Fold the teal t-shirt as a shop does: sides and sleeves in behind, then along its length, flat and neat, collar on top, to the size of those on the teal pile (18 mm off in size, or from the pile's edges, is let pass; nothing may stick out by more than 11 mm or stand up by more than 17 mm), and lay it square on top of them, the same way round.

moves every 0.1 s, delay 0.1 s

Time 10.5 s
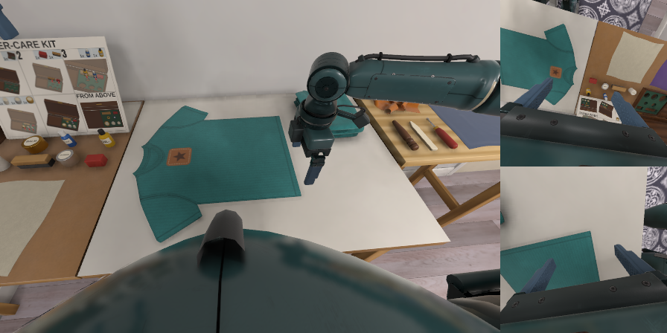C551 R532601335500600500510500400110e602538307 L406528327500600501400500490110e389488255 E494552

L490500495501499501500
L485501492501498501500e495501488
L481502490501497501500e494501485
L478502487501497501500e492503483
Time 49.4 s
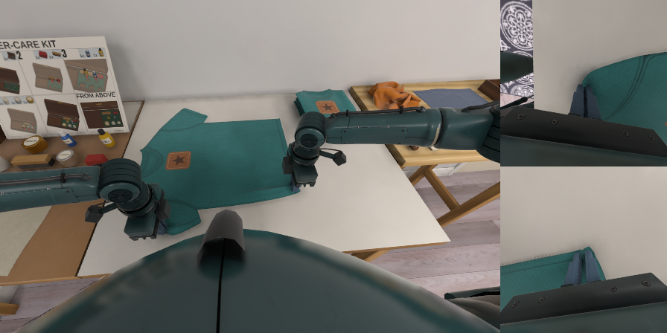C551 R533630336500600500509500400008e599552308 L445629303500600500491500600003e379553274 E494552

R501502500499500500497
hold
R500502500500500500500
hold
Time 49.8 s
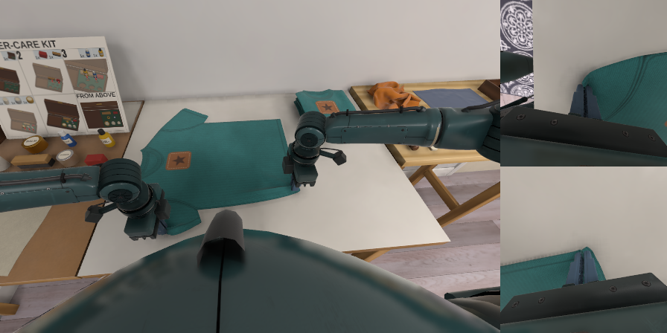C551 R533630336500600500509500400005e599552308 L445629303500600500491500600003e379553274 E494552

hold
R501502499500500500490
hold
R500502500
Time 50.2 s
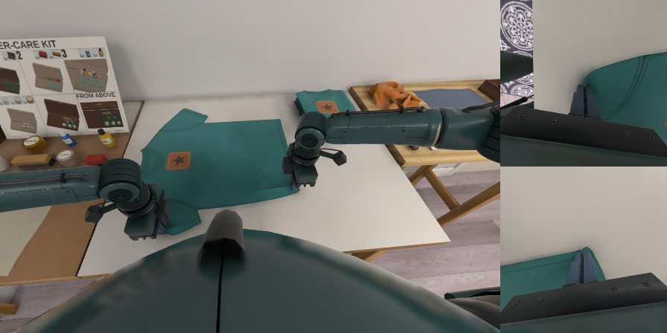C551 R533630336500600501509501400004e599552308 L445629303500600500491500600003e379553274 E494552

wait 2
R500500500 L500497500
R500498499 L500493500
R501496499 L500489500
R501494499 L500485500
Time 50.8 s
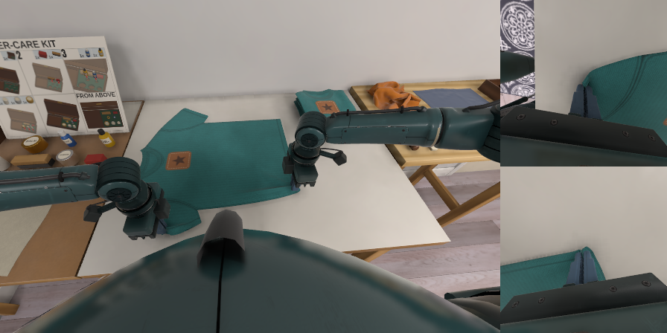C551 R533630335500600500509500400004e599551308 L445627302500600500491500600003e379551273 E494552

R500494499 L500482500
R500493497 L500481500
R501492495 L500478500
R501491494 L500476499
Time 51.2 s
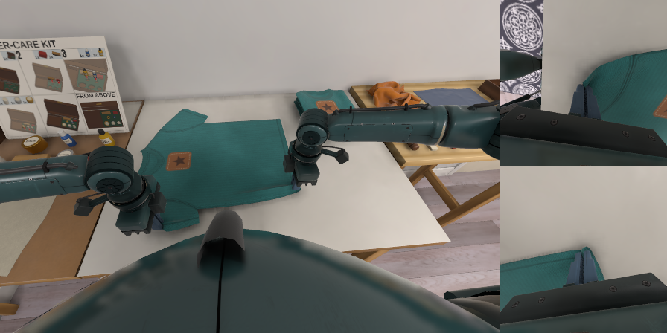C551 R533627335500600500509500400004e600550308 L445620303500600500491500600003e378549273 E494552

R501490492 L500474499
R501488491 L500473498e498486499
R501487489 L500472499e498486499
R501485487 L500471498e499487499
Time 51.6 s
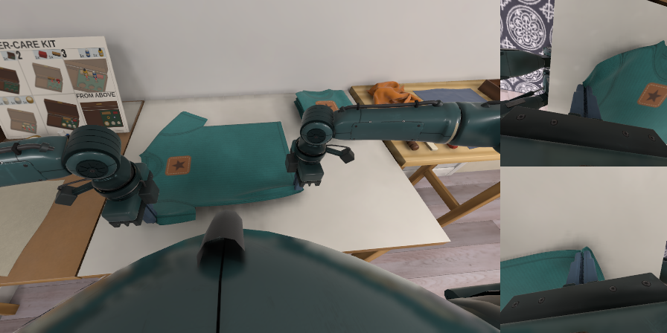C551 R533623331500600500509500400004e602548307 L445609302500600500491500600003e377544272 E494552

R502484486 L500470498e500486500
R502482485 L500469498
R502480484 L500468497
R502478483 L500468497
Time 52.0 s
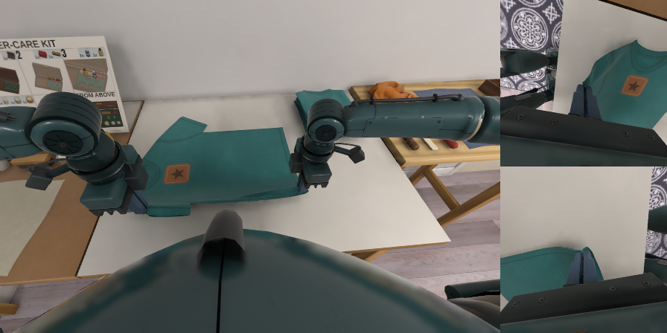C551 R534614325500600501509501400004e606544304 L445594301500600500491500600003e376536271 E494552

R502477483e506487496 L501469497501500500500
R501476483501500500500 L501469498
R502475483503499500500 L500469497502500501500
R502474484503499500500 L500469497503500501500
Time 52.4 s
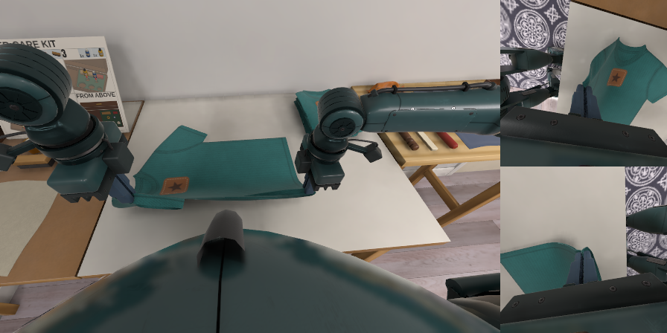C551 R535604317500600502509502400004e609539302 L445580299500600502491498600003e376531270 E494552

R502473485503500500500 L500469497504500500500
R501473486504500500500 L500470497504500500500
R502476489505500500500 L500474497504500501500
R502479491504500500500 L501477497504500501500
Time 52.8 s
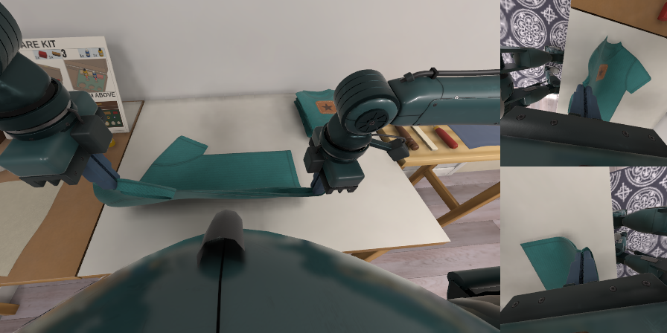C551 R535593311499600507510507401004e611536301 L445568298500600507491493599003e376527269 E494552

R501483493503500500500 L501482498503500500500
R500488495502500500500 L500487499502500500500
R500494497 L499493500
R500498499 L500498500501500500500
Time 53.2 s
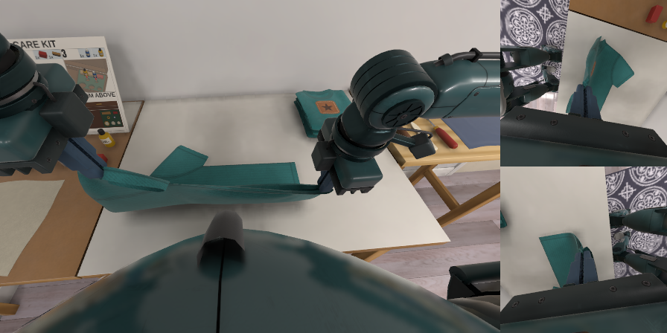C551 R536585308499599512510512401004e612532299 L445559297499599512491488599003e376523269 E494552

Le499496497
hold
hold
hold
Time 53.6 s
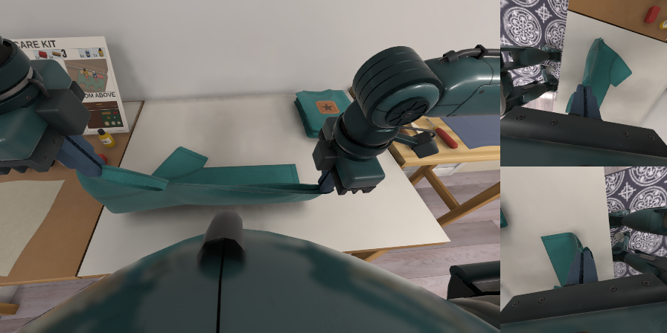C551 R536585308499599512509512401004e612532299 L446559297499599513491487599003e376522268 E494552

hold
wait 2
R500493500 L500492500
R500485500 L500484500
R501477499497500499500 L500477500502500500500
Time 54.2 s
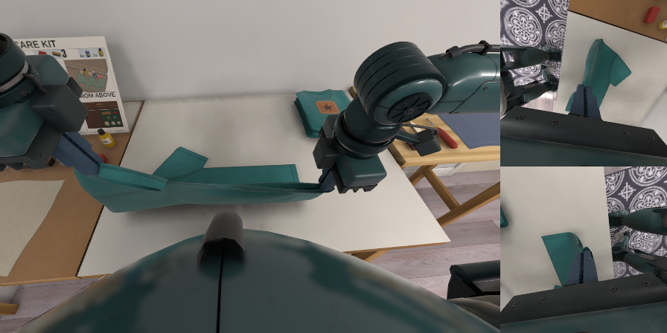C551 R535582308498599512509512401004e612530299 L445556297499599513491487599003e377521268 E494552

R501472499495500499500e499484499 L500473500503500501500
R500469499494500499500 L500468500504500501500
R500467499493500499500 L500466501505500500500
R500466499494500499500 L500466501506500500500e504483496
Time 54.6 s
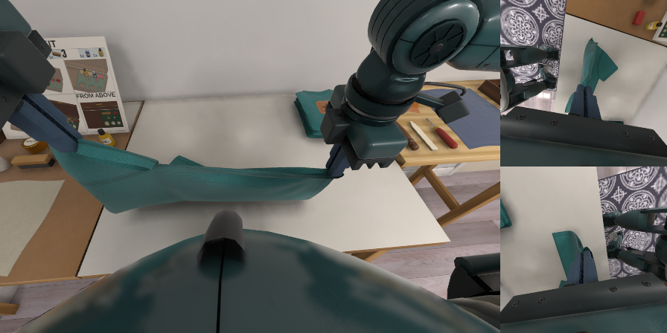C551 R536568307500600503509503401004e610524299 L445543297498598519491481598003e378515268 E494552

R500466499 L500466500506500501500e504477491
R501467499 L500466500507500501500e504476488
R501467499 L500466500508499501500e504477487
R500467499502500500500 L500466500509500501500e504479487
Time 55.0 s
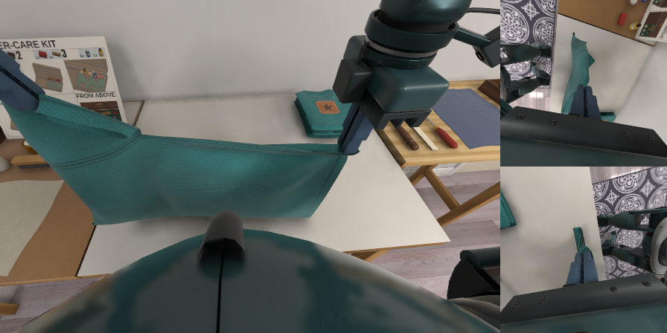C551 R536555307500600501509501400004e609519299 L446530297498596527491473596003e380508265 E494552

R500467499504500500500 L500466501509500501500e505479485
R500467499505500500500e497481494 L500467501508500501500e505480485
R500468499506500500500e499476489 L500468500507500501500e505481485
R500470499506500501500e500475486 L500469500507500500500e505484489
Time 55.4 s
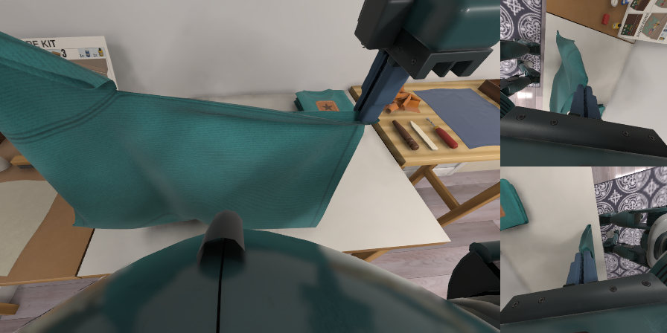C551 R536539306500600508509508401004e607508296 L446513297496592540492460591003e383496257 E494552

R500471499506500501500e500476485 L500470500507500500500e506488493
R500472499506500500500e499480487 L500472501506500501500e507489497
R500473499506500500500e498482488 L500473501504500501500e508490498
R500476500504500500500e498483488 L500475500503500500500
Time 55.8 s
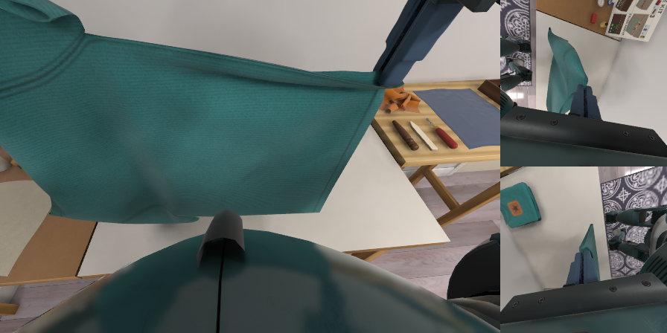C551 R536526306499599517509517402004e607499290 L446501297496588547492453588003e386491255 E494552

R500478500503500500500e498486490 L499477500503500500500
R500481499502500500500e497490494 L499481501
R500484499502500500500e498491493 L500484501
R500487500e499491492 L501487500501499501500
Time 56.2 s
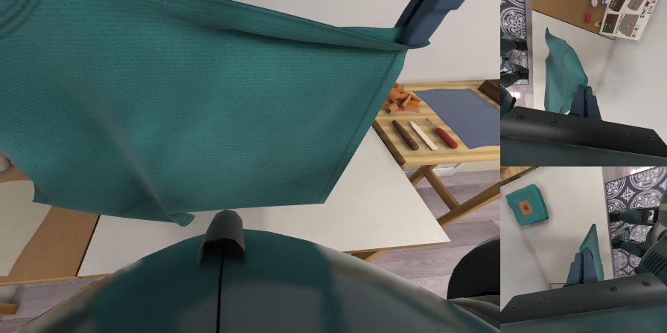C551 R536518305498598520509520403004e605494286 L446492297496587549492451587003e389488255 E494552

R500490500e499492493 L500490499
R500495500 L499495500501500500500
hold
L500500501
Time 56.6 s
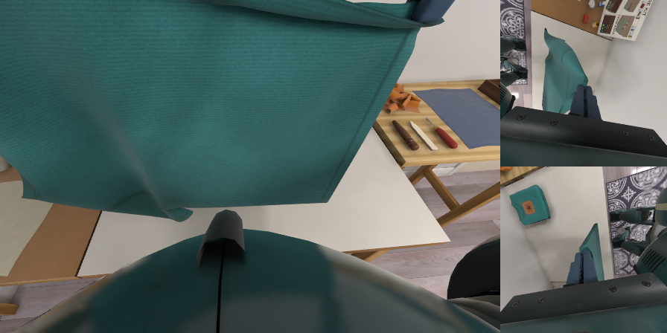C551 R536515305498598521509521403004e605492285 L445489297495586550492450586003e389487255 E494552

hold
hold
hold
hold
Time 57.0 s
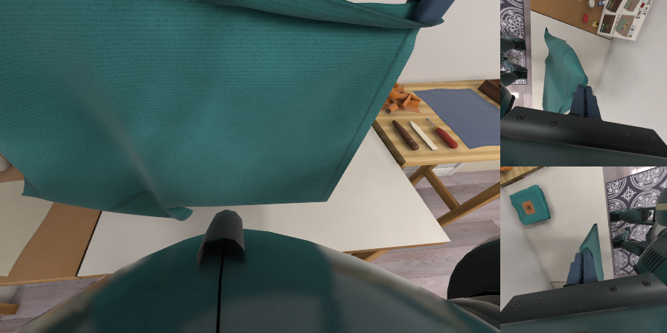C551 R536515305498598521509521403004e605492285 L446489297495586550492450586003e390487255 E494552

hold
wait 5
R501504496498500500500 L500504496499500500500
R501509492497500500500 L501509492498500500500
R501512491496500500500 L501511490497500500500
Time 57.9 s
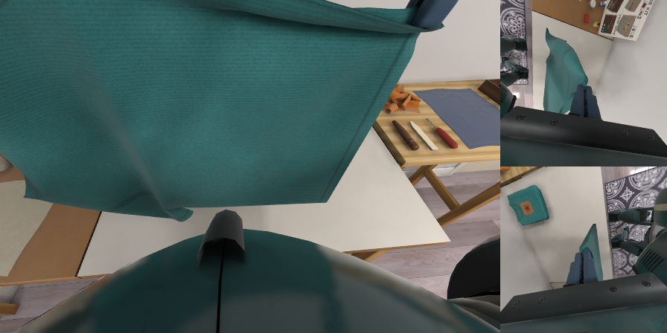C551 R536517304498598518509518402004e606493285 L446491295495587549492451587003e389487255 E494552

R501513490495500500500 L501512490497500500500
R501514490495500499500 L500514490497500499500
R501516490495500499500 L500516490496500499500
R501518492495500500500 L501518491495500500500
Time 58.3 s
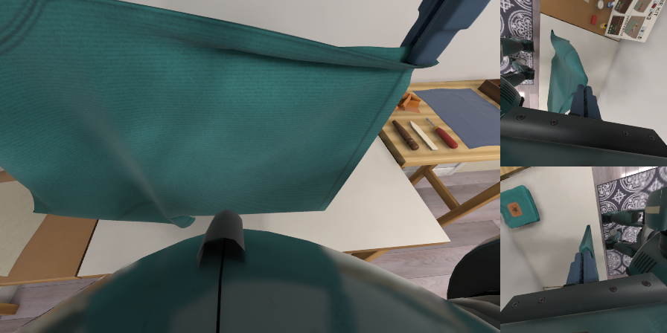C551 R536523300499599511509511401004e607495286 L446498291496590544491455589003e387490254 E494552

R501519494495500500500 L501520493495500500500
R501520498496500499500e503506502 L500520498494500500500
R500520502497500499500e503506503 L499520503494500499500
R499518510e502507505 L499518510494500499500
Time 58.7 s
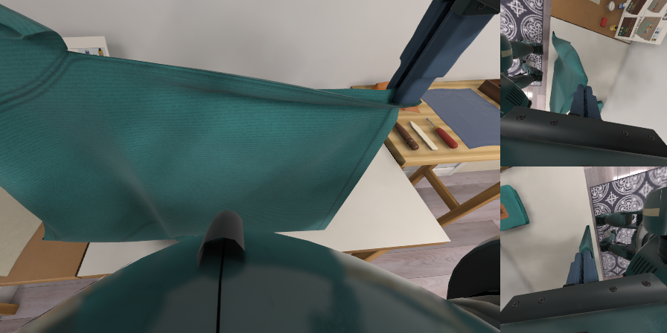C551 R537532299500600505509505401004e609498287 L446506290497593537491463593003e385493255 E494552

R498516516 L499516516495500500500
R498513520 L499514521495500500500e500504508
R498511522501500501500 L498512522496500499500e501501504
R498510522 L497510522498500500500e501500502
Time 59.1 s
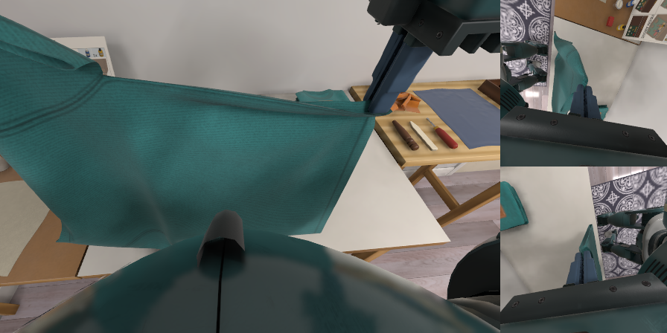C551 R536538305500600505509505401004e608500289 L446512297497595530491470595003e384495258 E494552

R498509522502500500500 L497509522499500500500e503500505
R498509523 L498509523499500500500e502502508
R497509523502500500500 L498510523498500500500e502503510
R497510522 L498510522
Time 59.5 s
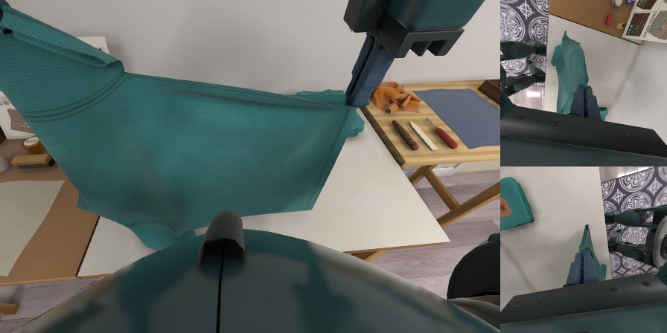C551 R535542316500600507509507401004e607503293 L444516307497596527491473596003e385495261 E494552

R498510522502500501500 L498511522
R498511522502500500500 L498511521500500500500
R498512521502500500500 L498512520
R498513520503500500500 L498513520
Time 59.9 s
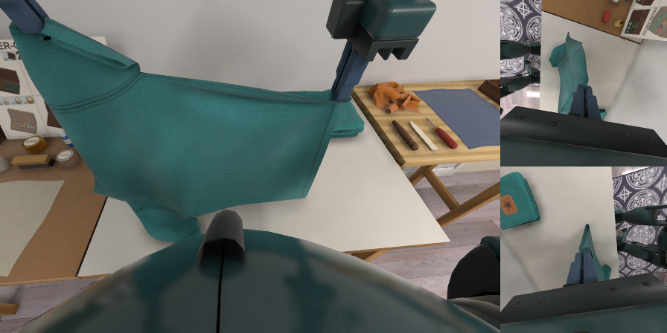C551 R534548326499600510509510401004e604506297 L443522317497596526491474596003e386498266 E494552

R498513519 L498513519
R498513518502500501500 L499513518500500500500
R498513517502500501500e498503503 L498513517
R499513516502500500500 L498513516
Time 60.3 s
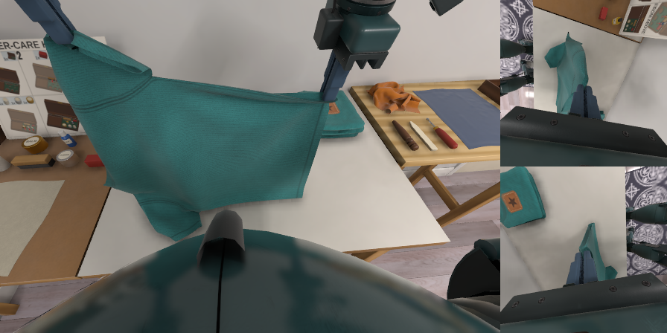C551 R533553334499599513509513401004e603508299 L443528326497597526491474596003e387500270 E494552

R498512515502500500500 L498513515e502502505
R498512515 L499513515
R499512515502500500500 L499512514
R499512513 L499512513
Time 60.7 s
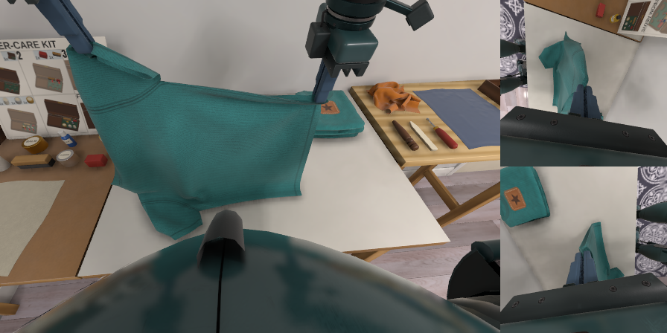C551 R532559341499599515509515402004e602510302 L442533332497597526491474596003e388502273 E494552

R499511512502500500500 L499511512
R499510511 L499510511
R499509510 L499508510
R499505506501500501500 L499505506
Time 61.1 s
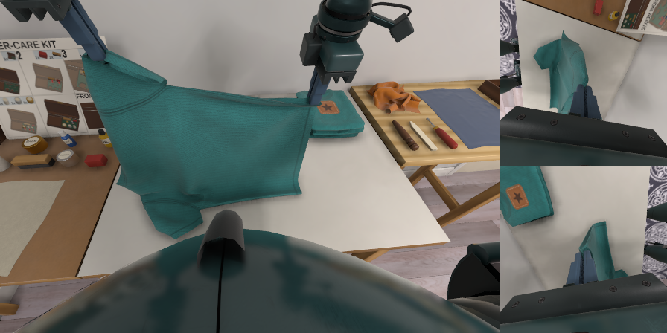C551 R532563345499599517509517402004e601512303 L442537337497597526491474596003e388504275 E494552

hold
hold
hold
L500500500
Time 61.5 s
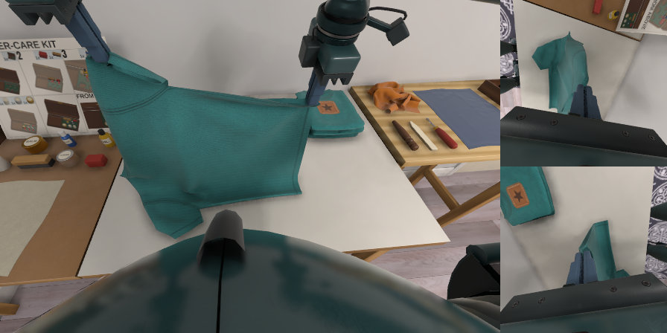C551 R532564346498598517509518402004e601513304 L442538338497597526491474596003e388504276 E494552

hold
hold
hold
hold
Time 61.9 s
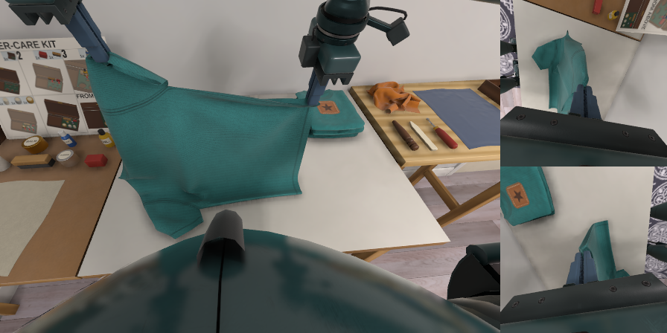C551 R532564346498598517509517402004e601513304 L442538338497597526491474596003e388504276 E494552

hold
hold
hold
hold
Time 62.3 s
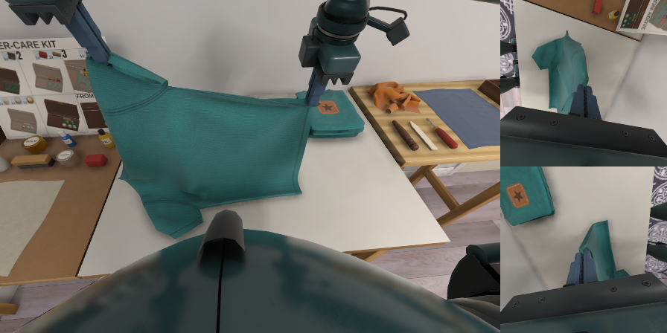C551 R532564346498598517509517402004e601513304 L442538338497597526491474596003e388504276 E494552

hold
hold
hold
hold
hold
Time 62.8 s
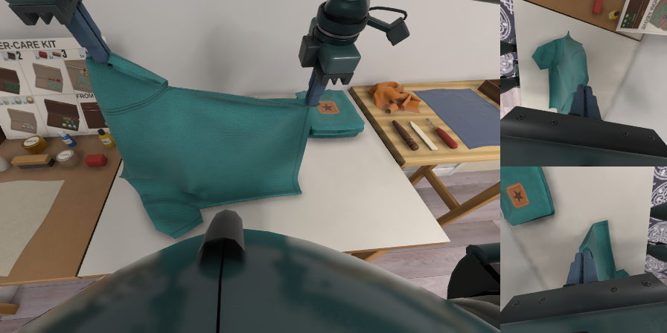C551 R532564346498598517509517402004e601513304 L442538338497597526491474596003e388504276 E494552

hold
hold
R500504506 L499504505
R499509512501500500500 L499509511
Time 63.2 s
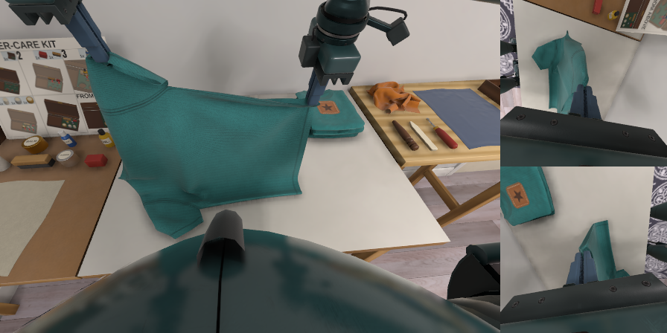C551 R532564347498598517509518402004e600513304 L441539339497596526491474596003e388504276 E494552

R498512515502500500500 L499512515
R499512516503500500500 L499512516501500500500
R499512516503500500500 L498512516502500500500
R498513517503500500500 L498514517502500500500
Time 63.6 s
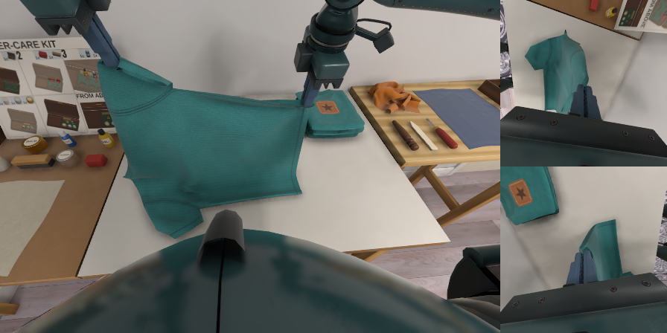C551 R531570354498598521509521403004e598516306 L441544345498596527491473596003e390507279 E494552

R498515518503500500500e494504505 L498515518e504503507
R498515520503500501500e494504505 L499516519501500500500
R498516520503500501500 L499516520502500500500
R498517520503500500500 L498517520503500501500
